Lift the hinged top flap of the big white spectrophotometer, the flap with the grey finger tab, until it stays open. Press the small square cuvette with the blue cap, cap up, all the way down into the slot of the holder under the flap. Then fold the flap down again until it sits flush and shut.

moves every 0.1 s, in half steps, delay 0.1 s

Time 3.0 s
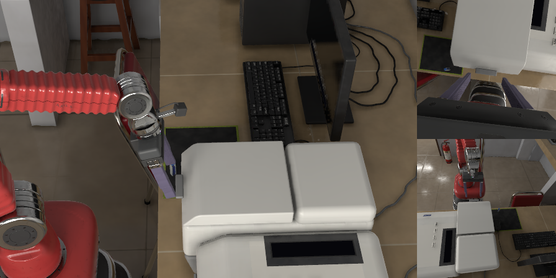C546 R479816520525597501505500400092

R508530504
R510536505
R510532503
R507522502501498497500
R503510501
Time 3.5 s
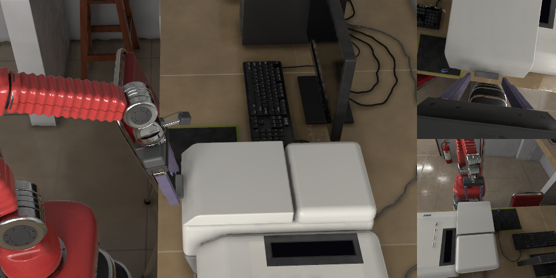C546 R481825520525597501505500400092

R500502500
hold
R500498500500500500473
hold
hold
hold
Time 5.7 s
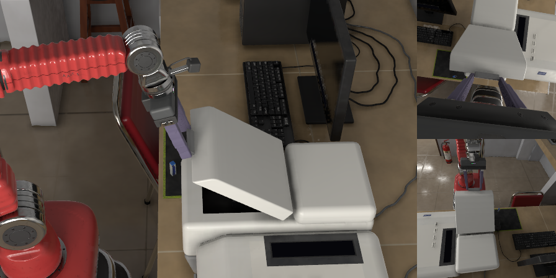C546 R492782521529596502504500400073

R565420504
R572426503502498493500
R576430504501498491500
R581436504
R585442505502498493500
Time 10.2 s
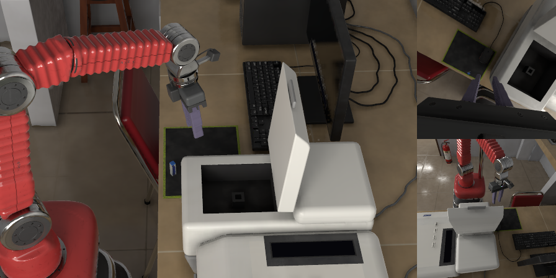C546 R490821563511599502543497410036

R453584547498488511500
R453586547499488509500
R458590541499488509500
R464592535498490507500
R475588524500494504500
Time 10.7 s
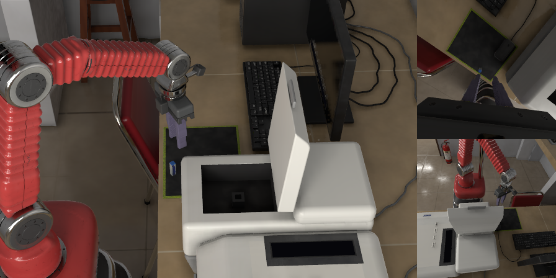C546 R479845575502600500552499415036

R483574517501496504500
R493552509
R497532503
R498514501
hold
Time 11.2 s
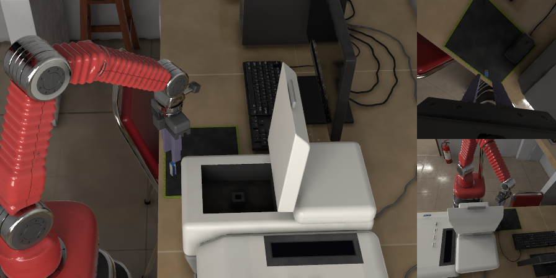C546 R476859578500600500554500416036

hold
hold
R500498500
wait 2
R500508500
R500520500500498500500
R500532500
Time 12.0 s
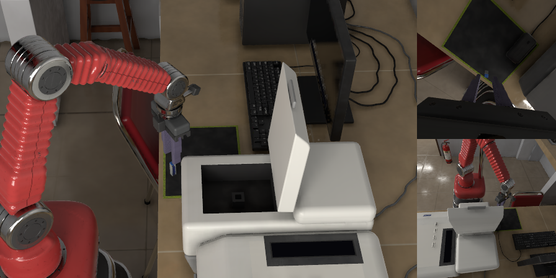C546 R476862578500600500555500416036

R500536500500498500500
R500534500
R498526501500498500500
R500512500
hold
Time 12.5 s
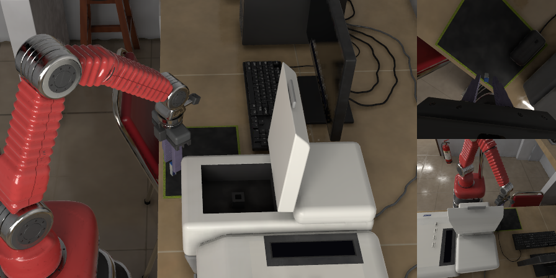C546 R476870578500600500556500417036

hold
R498498501500500500471
hold
hold
hold
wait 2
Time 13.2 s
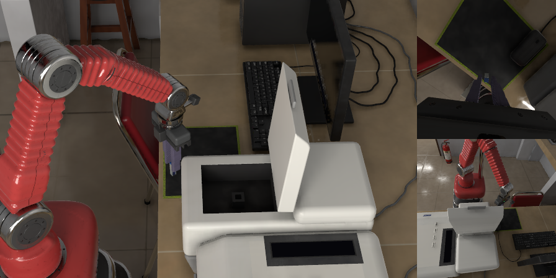C546 R476870578500600500556500417017

hold
hold
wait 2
R500488500
R500474500
R499450498
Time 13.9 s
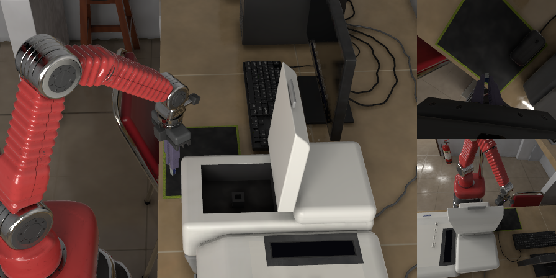C546 R476869578500600500556500417011

R501430497500502500500
R505410492500506500500
R508398488498510501500
R515394482498516501500
R519396476498520501500
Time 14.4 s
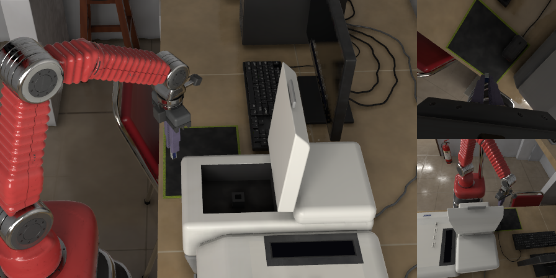C546 R477848577500600500552500414011

R521396471500524500500
R523398470500526500500
R527402464498526501500
R533410456498524501500
R543422444498524501500
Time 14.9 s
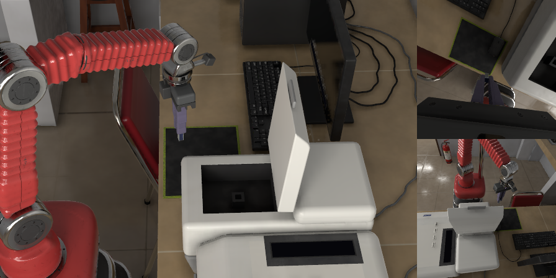C546 R485820567500600500530500405011

R554438433500522500500
R561458424500518500500
R564476419497514499500
R566490418497510499500
R568498417497508499500
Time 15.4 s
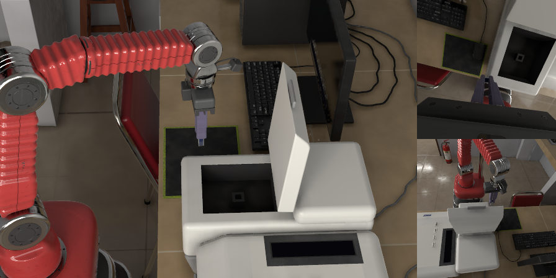C546 R498810549500600501515501401011

R567500416499510498500
R567502416499510498500
R561510422497508499500
R554522433497506499500
R540536451497504499500
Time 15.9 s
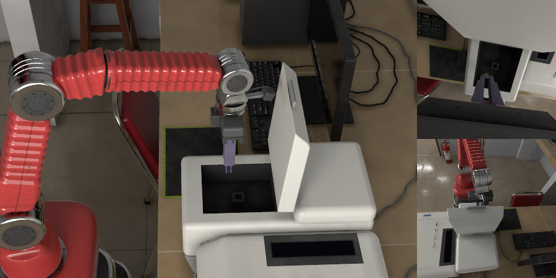C546 R515812528500600500508500400011

R525546469499504498500
R510542488
R502526495
R500512500500500500500
R500504500
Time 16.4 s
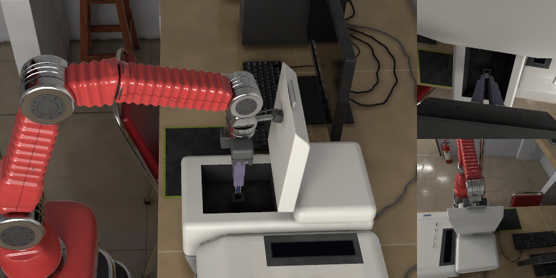C546 R520822522500600500505500400011

hold
hold
hold
R500506500
R502512499
R502518499
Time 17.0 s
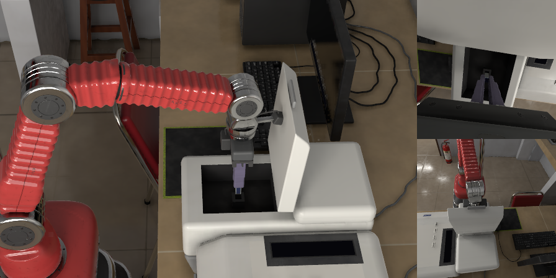C546 R520823522500600500505500400011

R500520500
R500520500
R500518500
R500518500
R500520500
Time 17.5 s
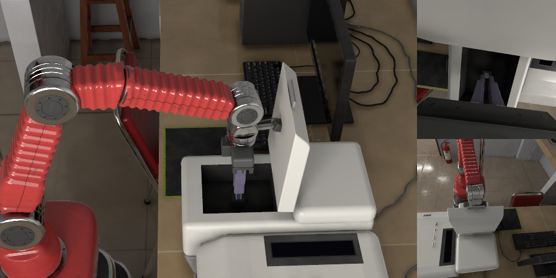C546 R520829522500600500505500400011

R498520501
R500518500
R500516500
R499514498
hold
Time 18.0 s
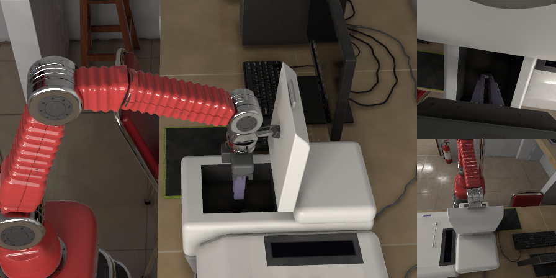C546 R520834522500600500505500400011

hold
R500502500
R498500501500500500514
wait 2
R500498500
hold
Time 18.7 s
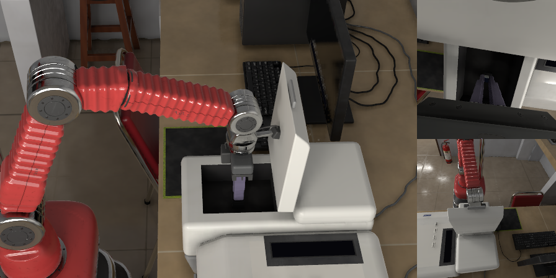C546 R520834522500600500505500400023

hold
hold
R499486498
R497472499
R498446501
R501422502499500498540
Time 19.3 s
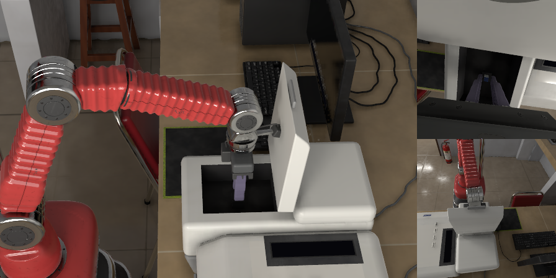C546 R520831522500600500505500400025

R504400500499500496540
R506390500500500494540
R511386500502500489540
R515384501501500485540
R517384500500500483540
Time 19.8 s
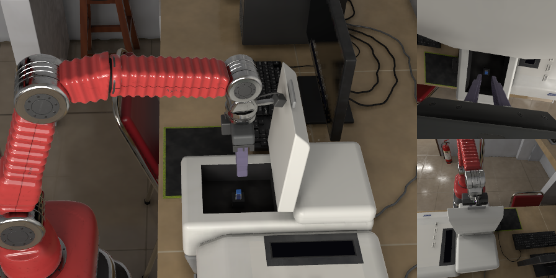C546 R522804522507600501505500400038

R517384500501500480540
R517386500501500480537
R519384499501500480500
R520384501500500483500
R518384502500500483500
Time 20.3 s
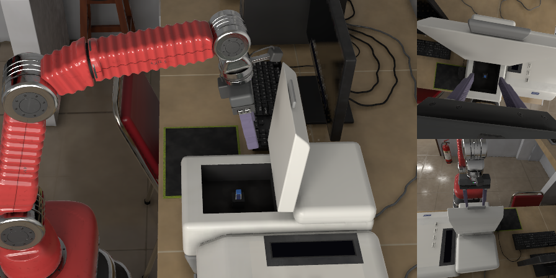C546 R526776523522597501505500400078

R522388502502500482500
R528392500502500482500
R548414502501500485500
R563442504500500489500
R567478503
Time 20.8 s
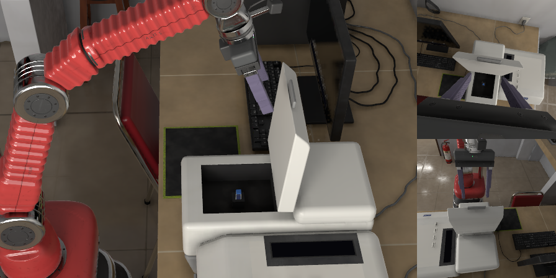C546 R535747523537593502505500400088

R561504503
R541520502499500498500
R522522502
R506512500
hold
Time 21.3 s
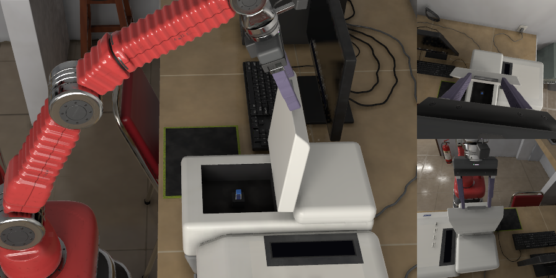C546 R546749524539592502505500400088

hold
hold
R494498500500500500477
R489498500
hold
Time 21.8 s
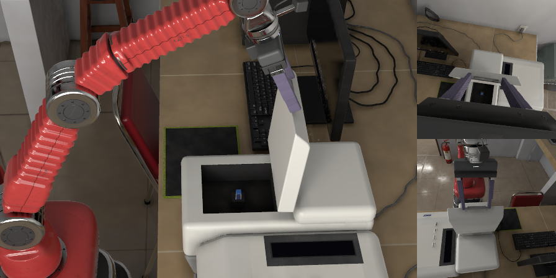C546 R546750524539592502505500400088

R496496500
R487498500
R473502497501500502500
R447506496
R426512495500500504500
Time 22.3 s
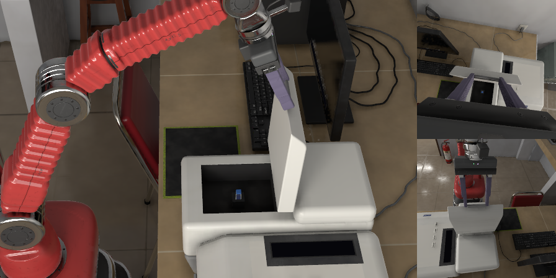C546 R540750523539592502505500400073

R408522494
R402530494500500506500
R400540494500500506500
R404548493501500508500
R408556494
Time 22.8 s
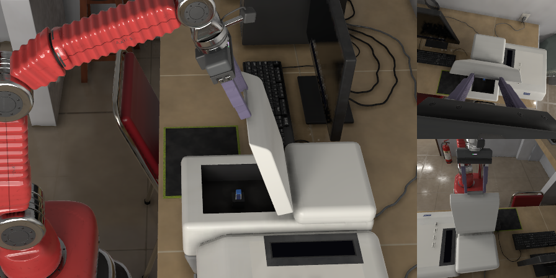C546 R518757522537593502505500400073

R412562494500498506500
R419568494500500506500
R425574494501500508500
R432580495501500508500
R438584495501500508500
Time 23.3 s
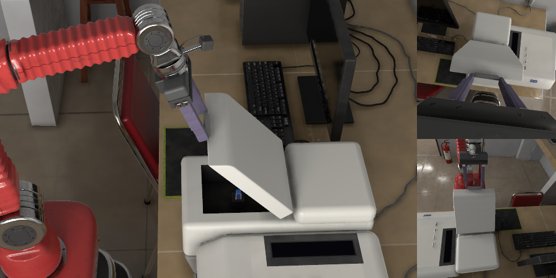C546 R497774521534594501505500400073

R447588496
R454592496500498506500
R461596497501498508500
R469598497501500508500
R478596498500498506500
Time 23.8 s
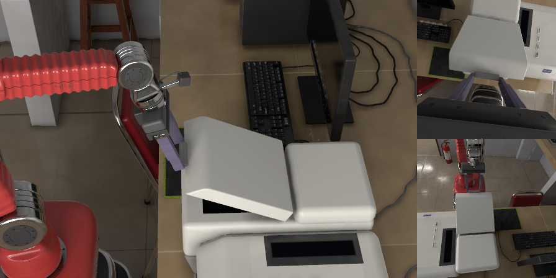C546 R484798521530595501505499400073

R487592499500498506500
R493576498
R499558498
R502546499501498504500
R502540499
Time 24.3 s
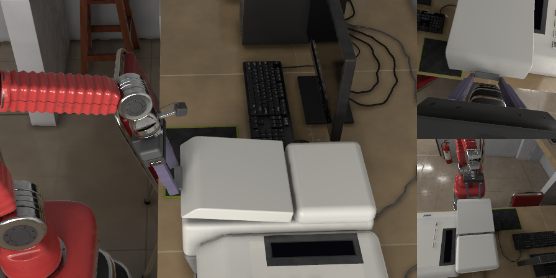C546 R481820521528596501505500400073

R504532499501498504500
R504524499
R502514499
hold
hold
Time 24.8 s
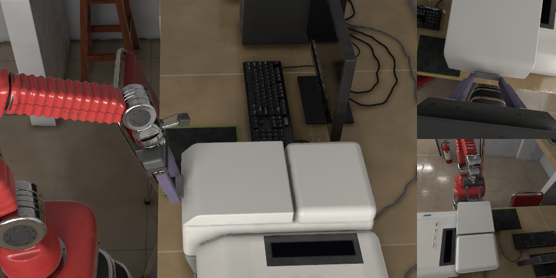C546 R482825521527596501505500400073

R502500499501500502515
hold
hold
hold
hold
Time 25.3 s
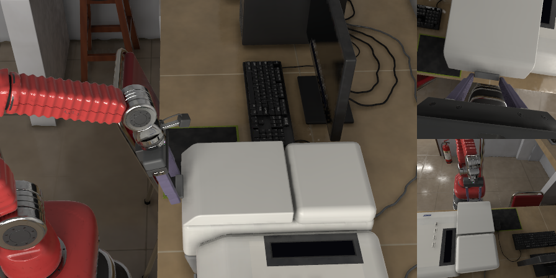C546 R482826520526596502505500400084

hold
R498492501500500500540
R498482501
R496466500
R494446500
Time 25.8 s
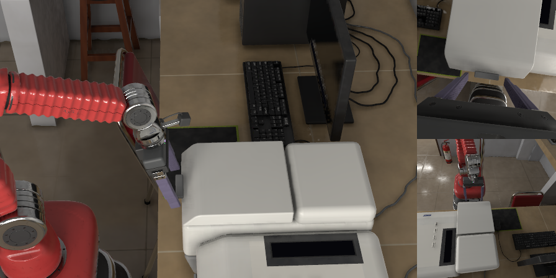C546 R482824521526597502505500400110

R491426499
R489410500
R487408500
R489416500
R491436499
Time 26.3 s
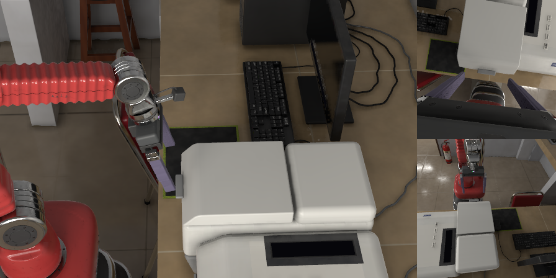C546 R479803521526596502505500400128

R496458500
R497476499
hold
R500496500
hold
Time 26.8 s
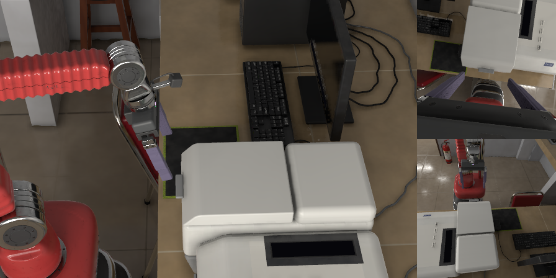C546 R478796520526596502505500400128

hold
hold
hold
hold
hold
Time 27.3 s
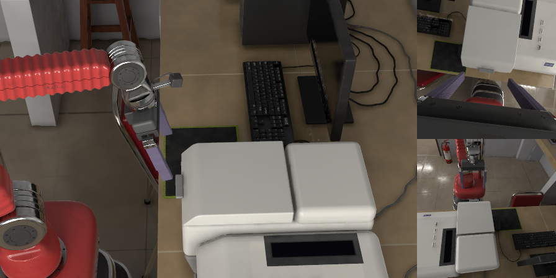C546 R478796520526597502505500400128

hold
hold
hold
hold
hold
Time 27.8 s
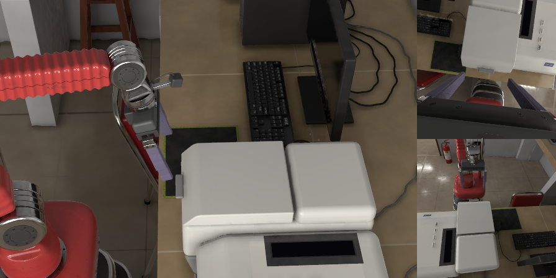C546 R478796520526597502505500400128

done
